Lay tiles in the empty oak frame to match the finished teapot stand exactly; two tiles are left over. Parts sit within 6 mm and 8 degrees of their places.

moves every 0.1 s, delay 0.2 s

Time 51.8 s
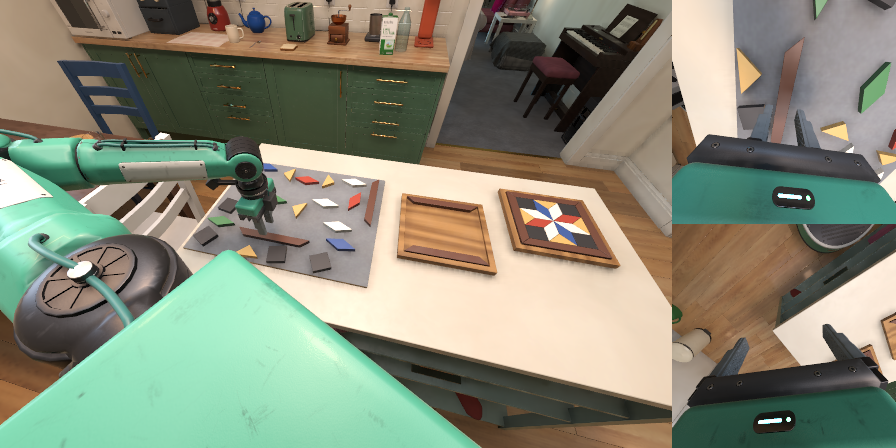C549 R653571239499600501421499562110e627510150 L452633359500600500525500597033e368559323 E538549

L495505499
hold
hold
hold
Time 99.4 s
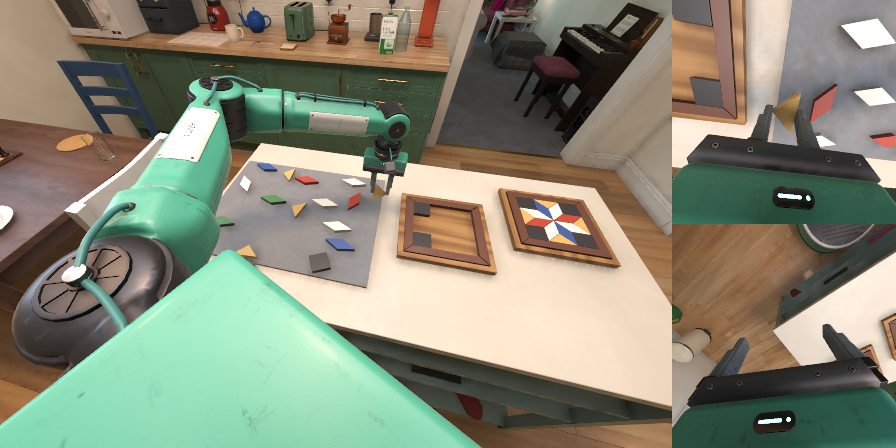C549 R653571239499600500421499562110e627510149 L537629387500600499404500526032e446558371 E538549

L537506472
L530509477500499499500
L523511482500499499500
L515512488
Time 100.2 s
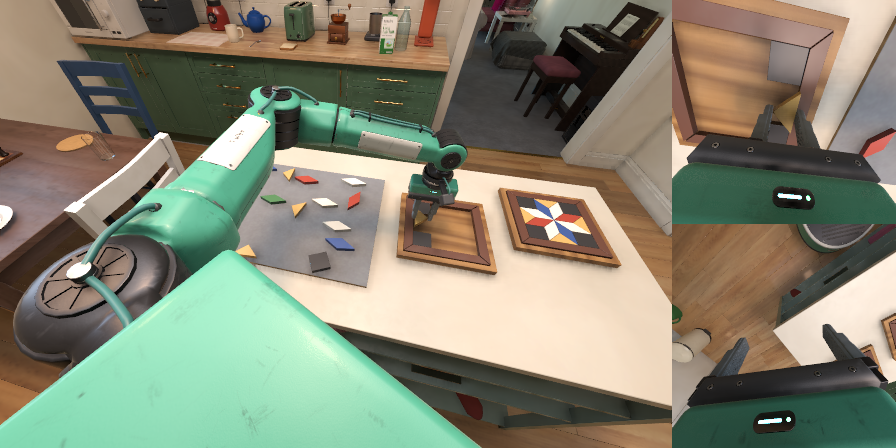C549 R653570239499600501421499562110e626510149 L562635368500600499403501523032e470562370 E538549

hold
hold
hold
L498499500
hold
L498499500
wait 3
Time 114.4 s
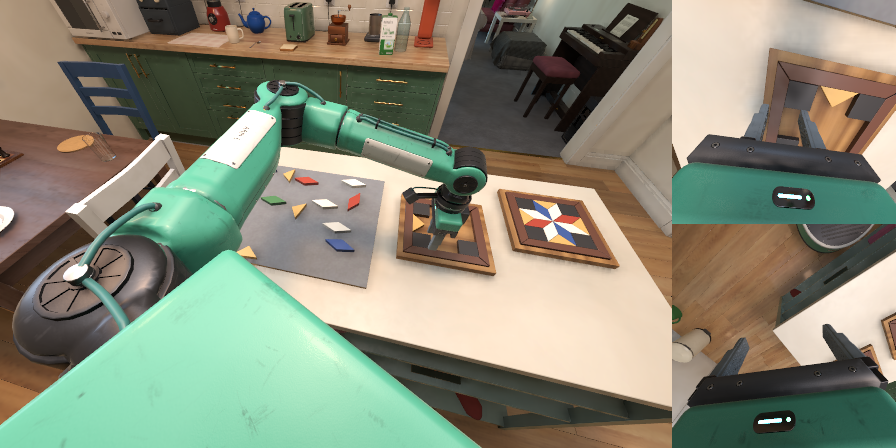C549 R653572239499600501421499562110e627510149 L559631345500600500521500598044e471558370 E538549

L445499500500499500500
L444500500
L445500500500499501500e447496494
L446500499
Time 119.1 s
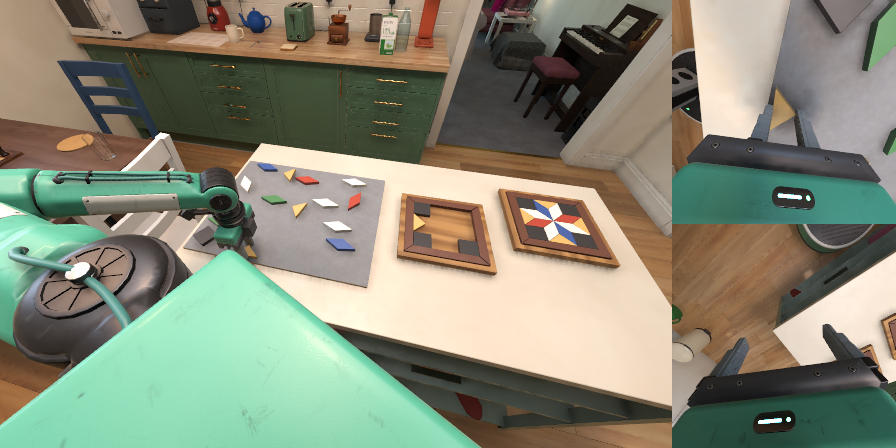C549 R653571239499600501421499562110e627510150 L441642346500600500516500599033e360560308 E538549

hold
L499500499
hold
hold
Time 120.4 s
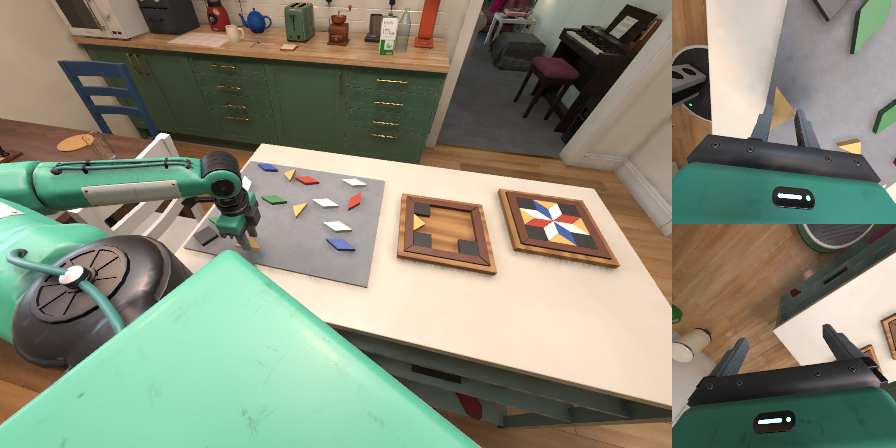C549 R653571239499600501421499562110e628510150 L447632347500600500516500599033e361561310 E538549

L550496501500501499500
L552498500
L552499500500501500500
Re500500500 L552499500e552494549
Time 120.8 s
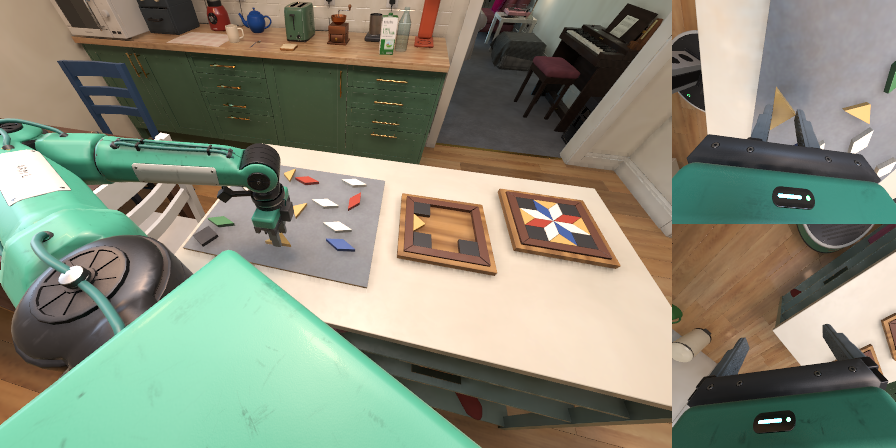C549 R653571239499600500421499562110e627510150 L468629346500600500518500598033e374560332 E538549

L551499500
L551498501500501499500
L551499500
L551499500
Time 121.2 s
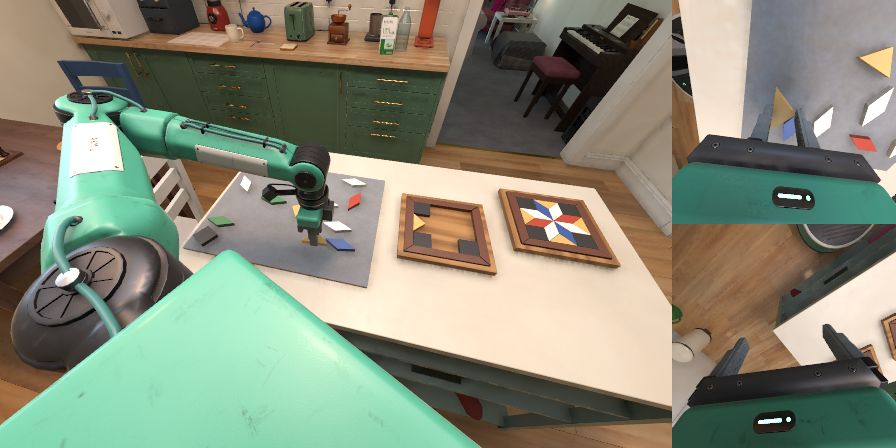C549 R653571239499600500421499562110e627510149 L491629347499600500518500598033e397557354 E538549

L552499500501501499500e558497523
L552499501e556494519
L551498501
L551498500500501500500
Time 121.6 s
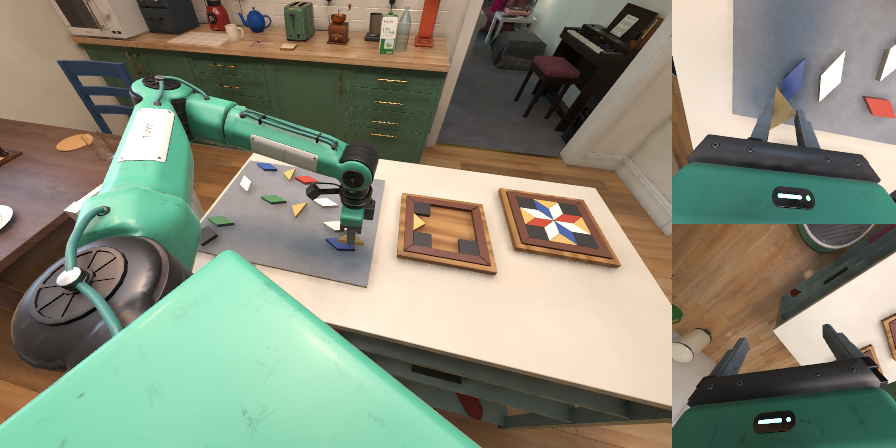C549 R653571239499600500421499562110e627510149 L511629347500600500520500598033e422556366 E538549

L550500500
L551499501500501499500
L551499501
L550500501e550500498
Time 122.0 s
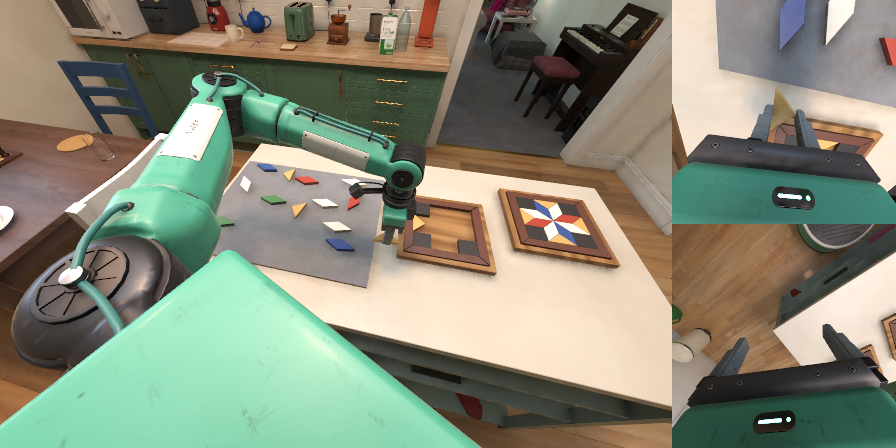C549 R653571239499600501421499562110e627510149 L536629347499600500521500598033e445556371 E538549

L550501501500501499500
L547502501
L542505501501501499500
L535509501
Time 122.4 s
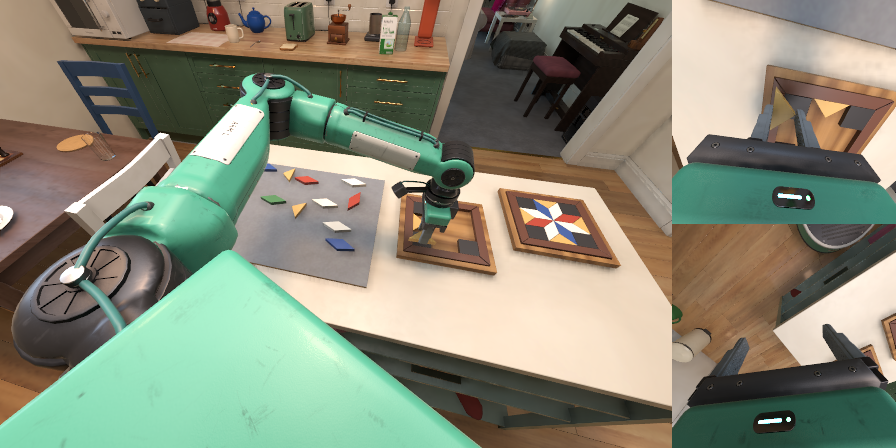C549 R653571239499600501421499562110e626510149 L559629347499600499522501597033e468556370 E538549

L526512501
L516512501
L508510501500501500500
L503506500
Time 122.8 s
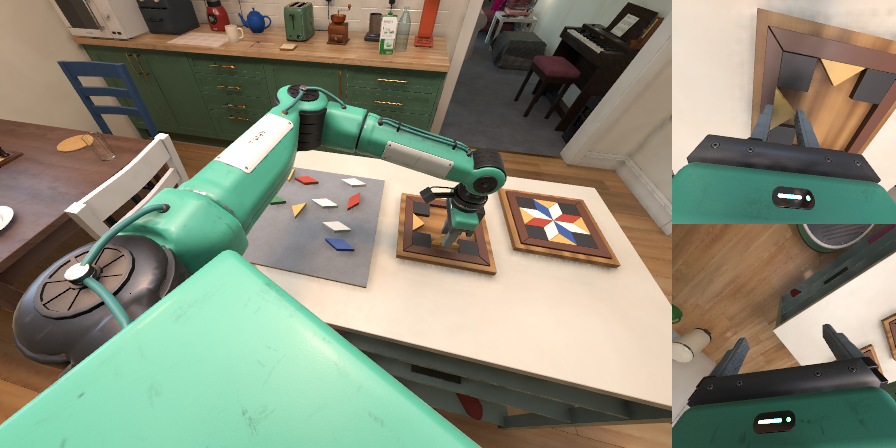C549 R653571239499600501421499562110e626510149 L574634347500600500523500597033e483560367 E538549

L500502499
hold
hold
hold
L498499500
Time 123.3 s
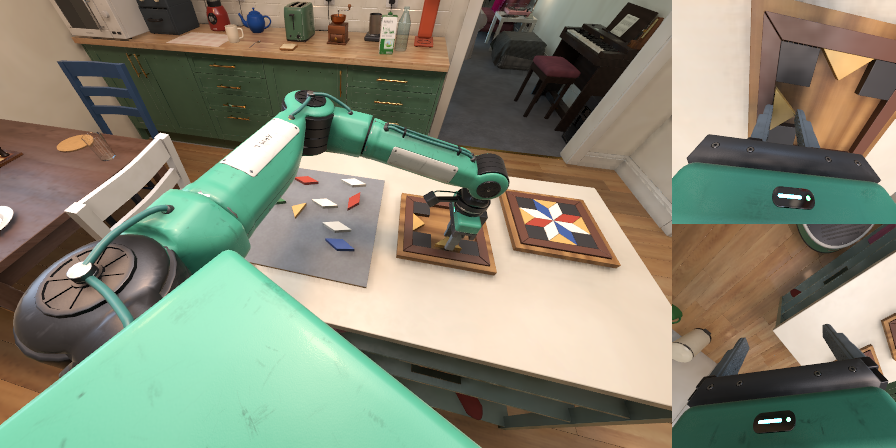C549 R653571239499600501421499562110e626510149 L576636347500600500524500597033e486562366 E538549

L497499500
hold
L498499500
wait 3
L498501500
L498503500
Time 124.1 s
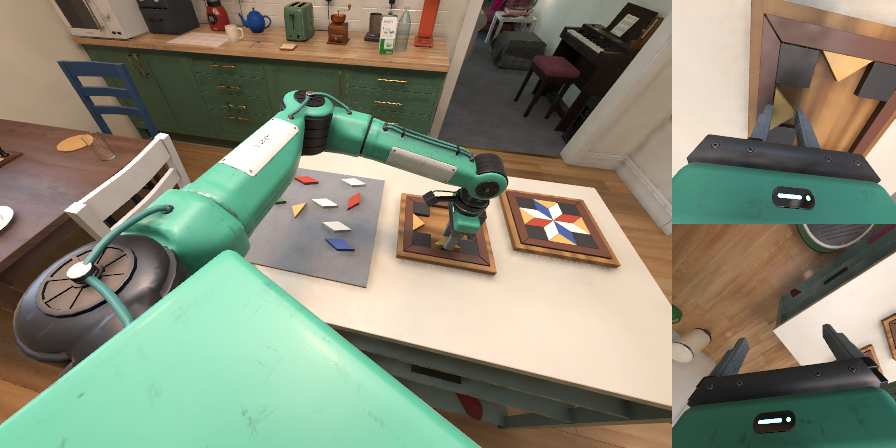C549 R653571239499600501421499562110e626510149 L575636348500600500524500597033e485562366 E538549

L499504500e503500499
L499504500
L499504499
L499504499
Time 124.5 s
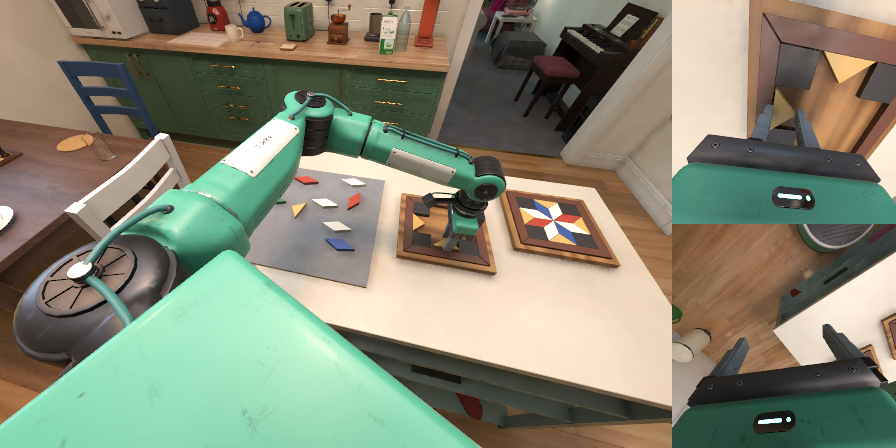C549 R653571239499600501421499562110e626510149 L575638348499600500524500597033e485563366 E538549

hold
hold
L498499500
hold
hold
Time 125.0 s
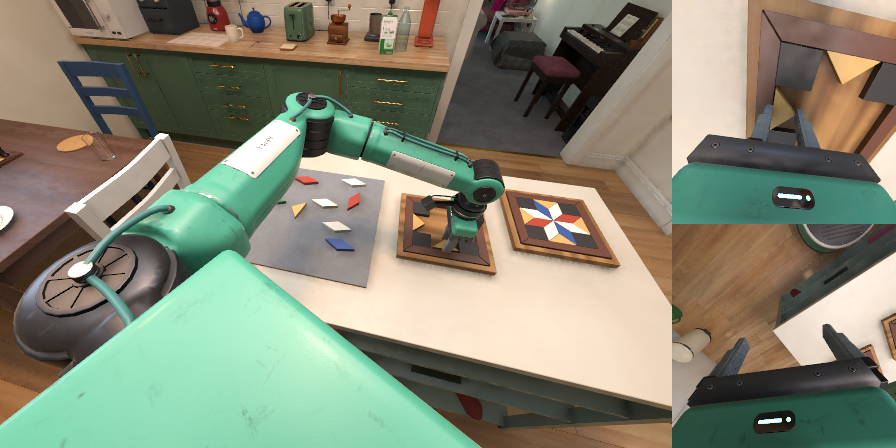C549 R653571239499600501421499562110e626510149 L575640347499600500524500597033e486563366 E538549

L499499499
L498499498
hold
L499499499500500499510
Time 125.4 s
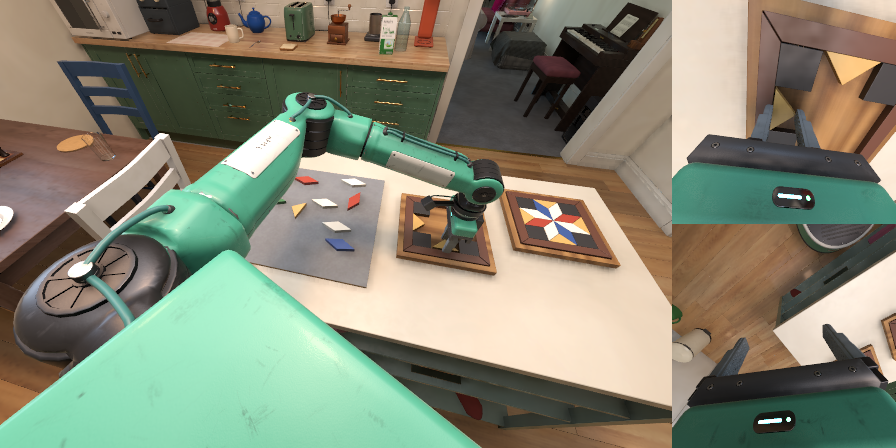C549 R653571239499600501421499562110e626510149 L575640347500600500524500597033e486563366 E538549

L499499500500500499507
L498499500500500500500
hold
L499499499
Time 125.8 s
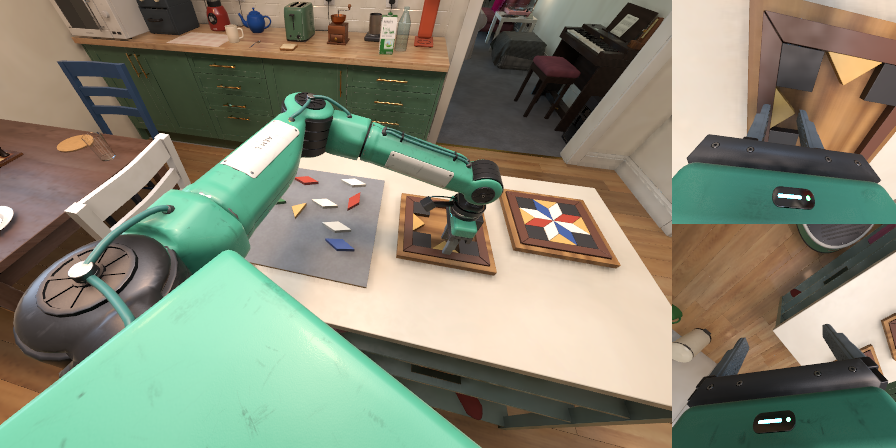C549 R653571239499600501421499562110e626510149 L575640347500600500523500597040e485563366 E538549

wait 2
L499493500
L497487501500500500518
L489482504500502500500
L479481507500503500500
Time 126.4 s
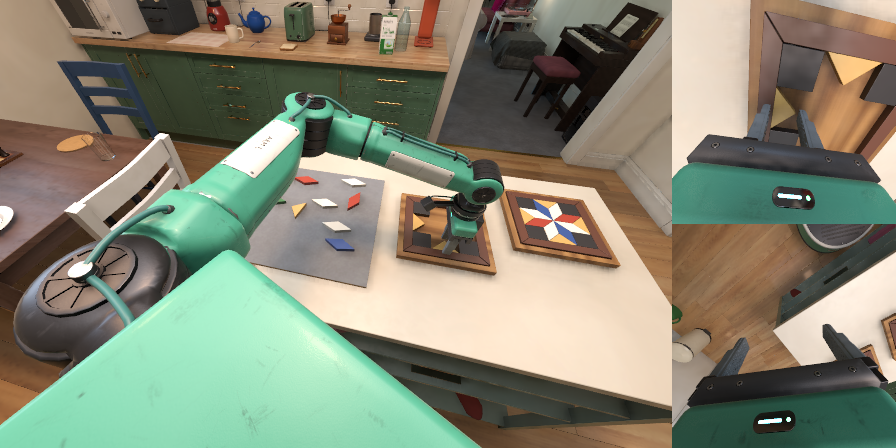C549 R653571239499600501421499562110e626510149 L575639347500600500524500597040e485563366 E538549

L467485511500503500500
L458490514500504500500e460492510
L452495516500504500500e454494508
L450497516500504500500e451497506
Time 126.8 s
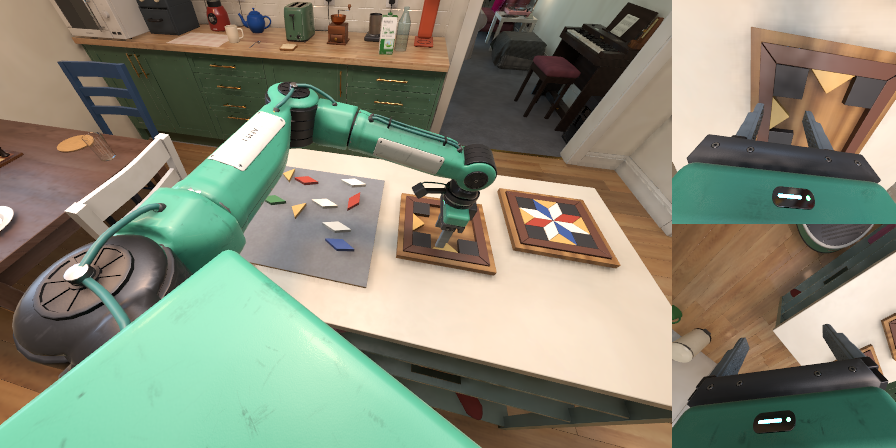C549 R653571239499600501421499562110e626510149 L566631350500600500527500596058e476559369 E538549

L449499515500504500500e450497503
L448499514500505500500
L447499513500505501500
L447499512500504501500
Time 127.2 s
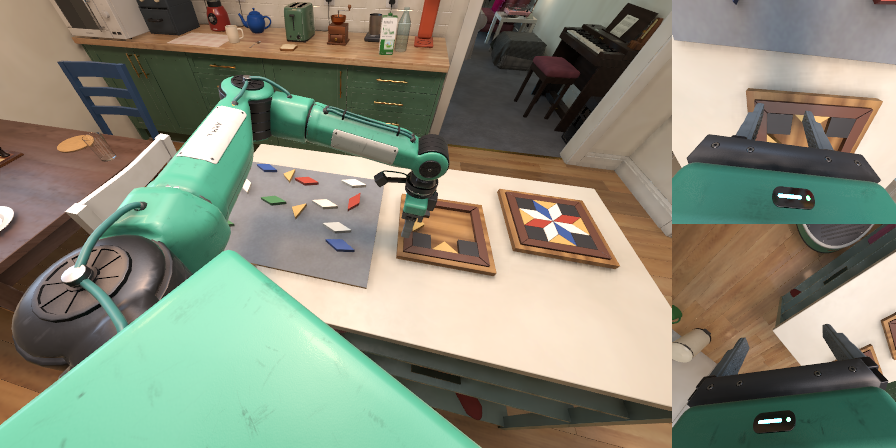C549 R653572239499600501421499562110e627510149 L549631356501600500532499595058e455557371 E538549

L448500510499504500500
L448500508499504500500e450498488
L448500507500504501500e452497486
L448499507500504501500
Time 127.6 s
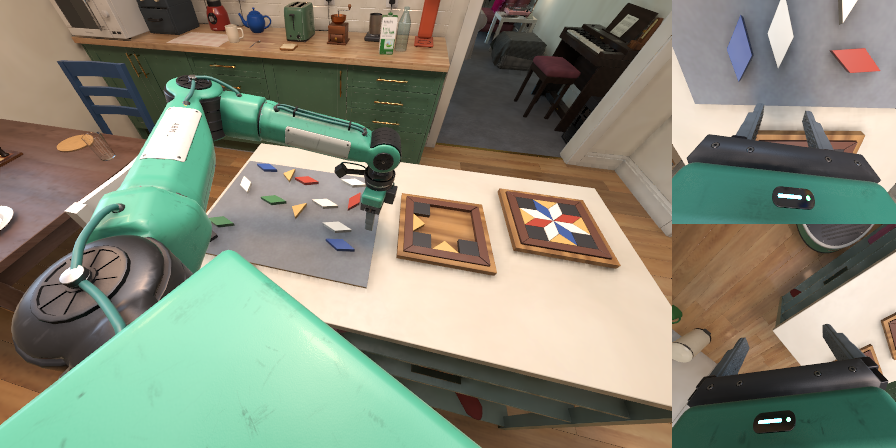C549 R653571239499600501421499562110e627510149 L523630363501600500540500592058e431557369 E538549

L448500506500504500500
L447500505500504500500
L448499503500504501500
L448499502500504501500
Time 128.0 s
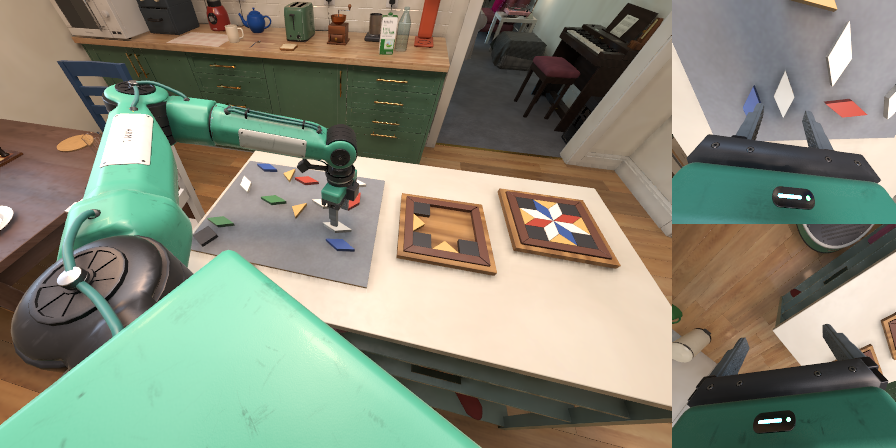C549 R653571239499600501421499562110e627510149 L501630366501600500545500589058e409557361 E538549

L448500501500504500500
L448500500500504500500
L448500498500504500500
L448499497500504501500
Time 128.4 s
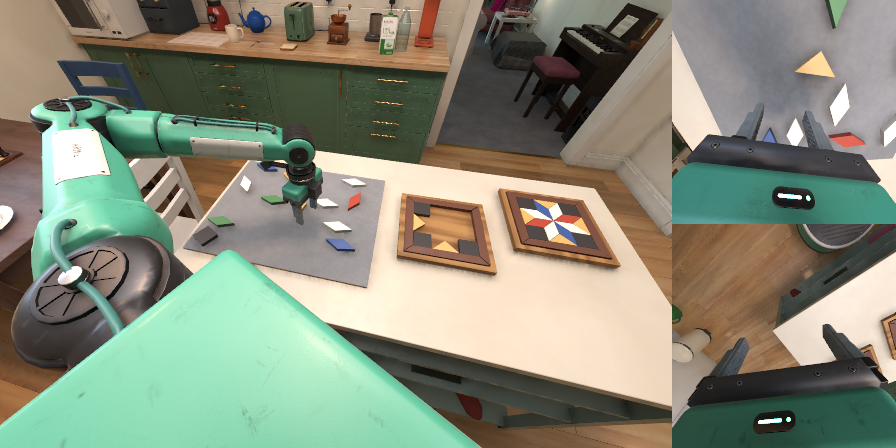C549 R653571239499600501421499562110e627510149 L478630368501600500551500586058e388559347 E538549

L447499496500504501500
L447499495500504500500e469505453
L448500493500504500500e472507452
L448500492500504500500e475507451
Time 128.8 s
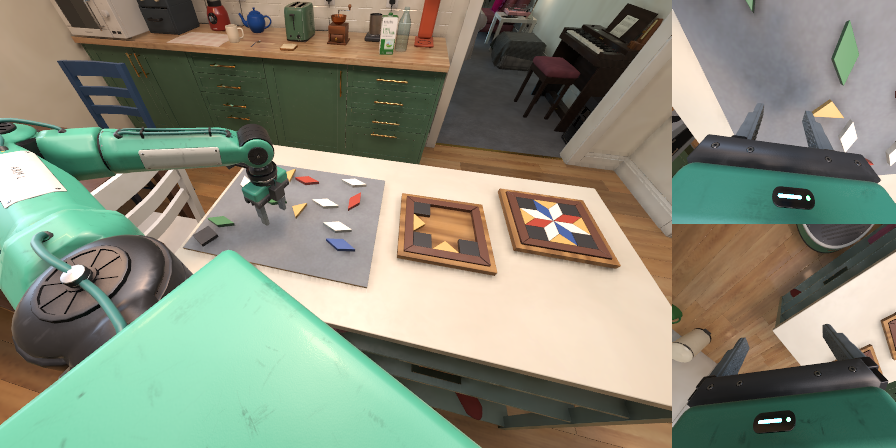C549 R653571239499600501421499562110e627510150 L455630367500600500556500583058e371560329 E538549

L448500491500504500500
L448501491501504501500
L451502490501504501500
L455504490500505501500e490500461
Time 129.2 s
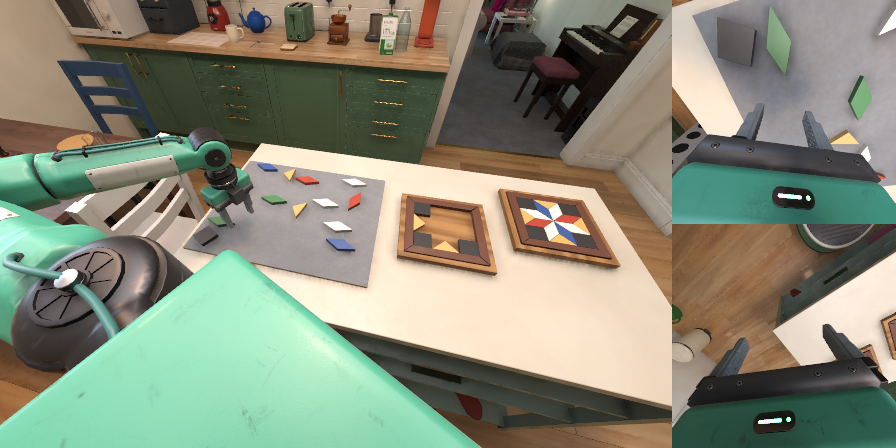C549 R653571239499600501421499562110e628510150 L432631365501600500561499579058e360562307 E538549

L462507491500505500500e493501467
L472509493500504500500e496502477
L481509495
L489508497500501500500
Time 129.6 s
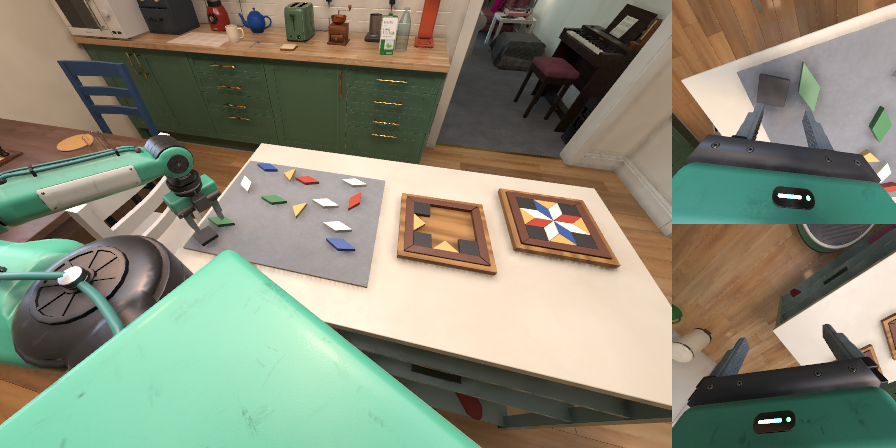C549 R653571239499600501421499562110e628510150 L413633361501600501567499574058e355562289 E538549

L495504498500501500500
hold
L500499499
hold
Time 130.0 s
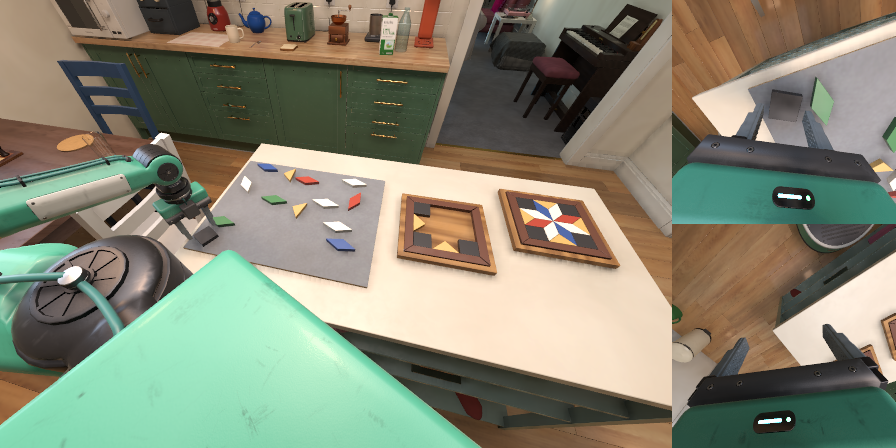C549 R653571239499600500421499562110e628510150 L407636360501600500569499573058e354562285 E538549

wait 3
L501500499
hold
hold
L500499499
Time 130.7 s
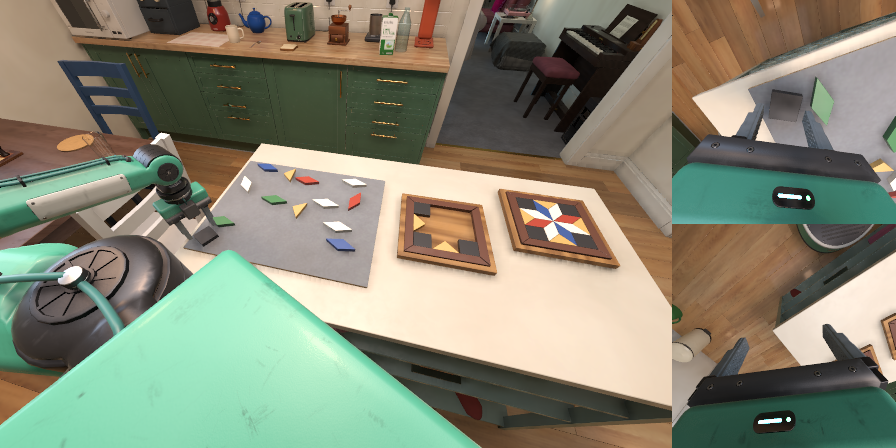C549 R653571239499600500421499562110e628510150 L408637360500600500569499573058e354562285 E538549

hold
L500502499
L500508498
L500511498
L500511499
L500508499
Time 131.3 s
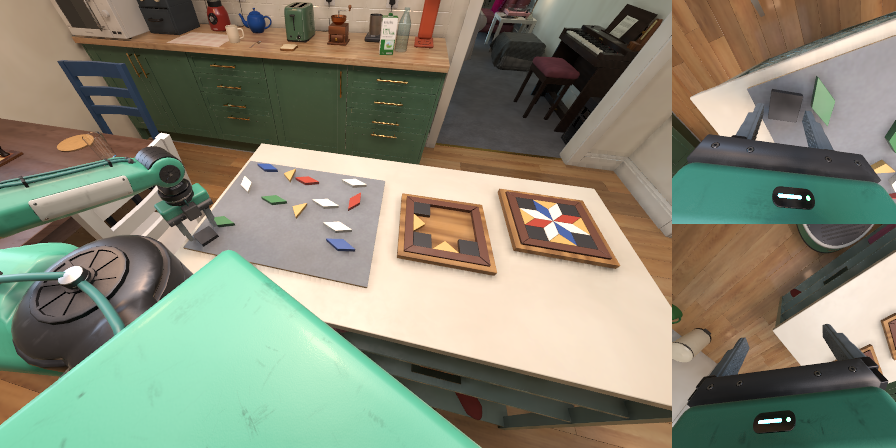C549 R653571239499600501421499562110e628510150 L408638359500600500569499573058e354562286 E538549

L500504499
L499501499
hold
hold
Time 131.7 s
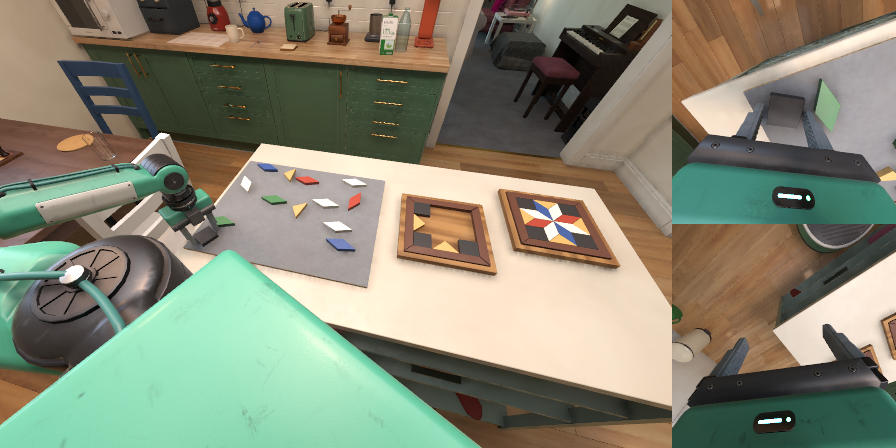C549 R653571239499600500421499562110e628510150 L408642359500600500569499573058e355562287 E538549

L500499499500500500460
L500499499500500500460
L500500499500500500460
L500500499500500500490
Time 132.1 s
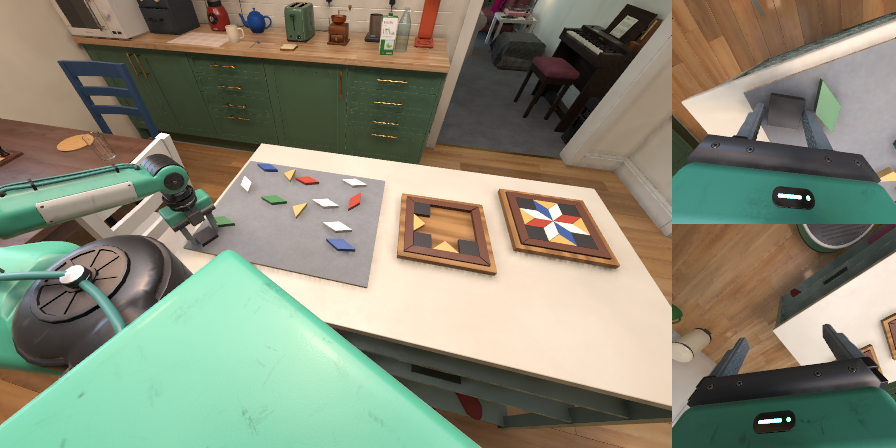C549 R653571239499600501421499562110e628510150 L408642359500600500569499573048e355562287 E538549

L500500499500500500490
L500500499500500500490
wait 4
L500489499e500504497
L501478499
L510474501500502500500
L521476503500505500500
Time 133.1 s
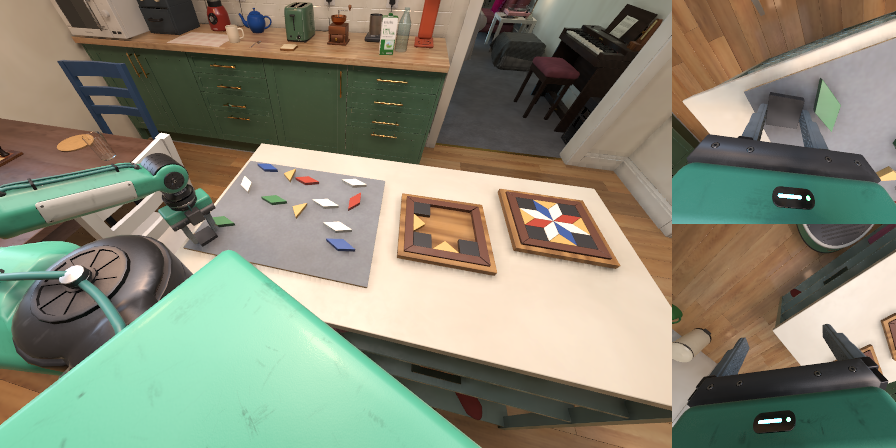C549 R653571239499600500421499562110e628510150 L408640359500600500569500573048e355562286 E538549

L533483506500507500500
L542489507500508500500e507501535
L549493508500508500500e511502544
L553496508500508500500e515499550
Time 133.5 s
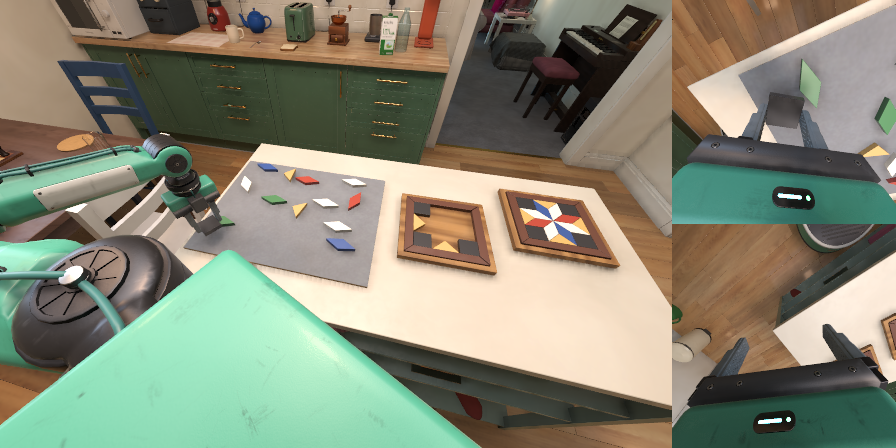C549 R653571239499600501421499562110e628510150 L414631361500600500572500569048e356561292 E538549

L555498507500508500500e520499553
L554498507501508499500
L553499507500508499500
L554499506500508500500
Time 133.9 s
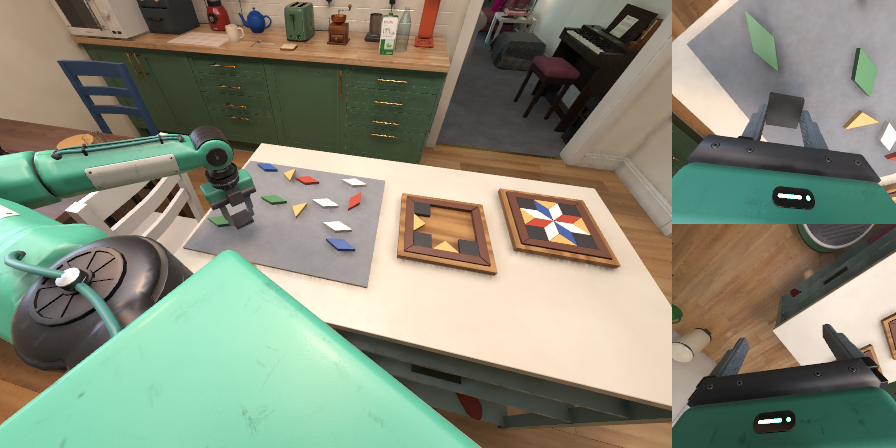C549 R653571239499600500421499562110e627510150 L439629364500600500581500559048e363562313 E538549

L555498506500508500500
L554498506500508499500
L554499506500508499500
L554499505501508499500
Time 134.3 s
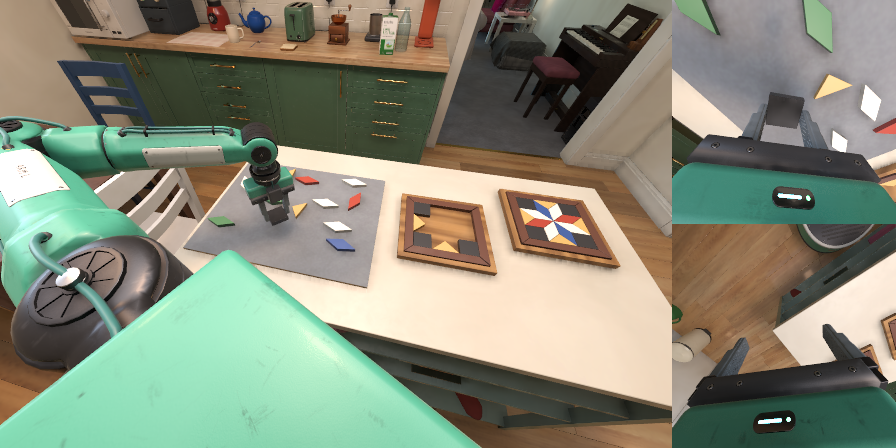C549 R653571239499600500421499562110e627510150 L463629367500600500588500548048e377559336 E538549

L554499505501508500500
L554499505500508500500e551496534
L554499504500508499500e553496531
L553498504501508499500e553497526
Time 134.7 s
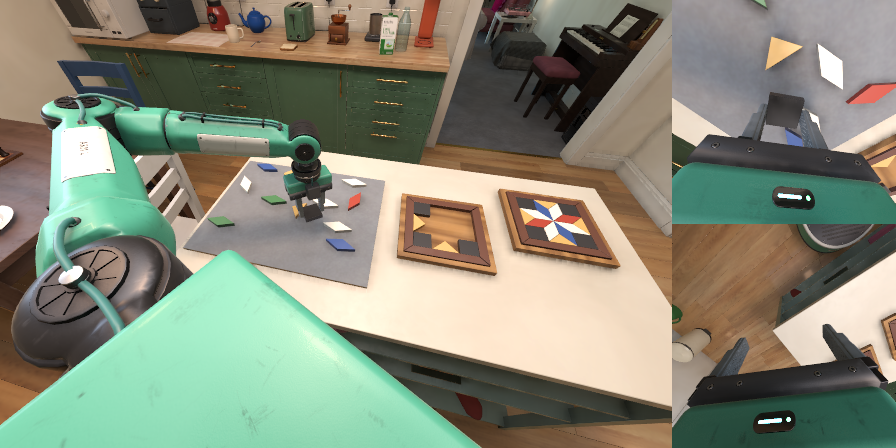C549 R653571239499600500421499562110e627510149 L487629370500600500593500537048e396558353 E538549

L553498504500508499500e554498523
L554498504500508499500e553500519
L554499504501508499500e556500516
L553500503501508500500e554499512
